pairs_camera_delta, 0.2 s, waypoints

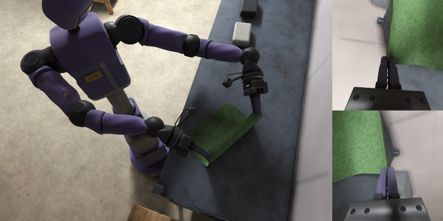R 120 133 684, 88 46 9, 15 -11 -98, 2. L 296 -1 728, 10 99 -9, -15 10 98, 2. Camera 2189, -11 -42 -90

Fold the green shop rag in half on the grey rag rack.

R: position x=-3 y=-1 z=+0 rotation rx=+0.0 ry=+0.1 rz=+0.0 grip=-2 | L: position x=-2 y=+0 z=-1 rotation rx=-0.1 ry=+0.1 rz=-0.1 grip=-2
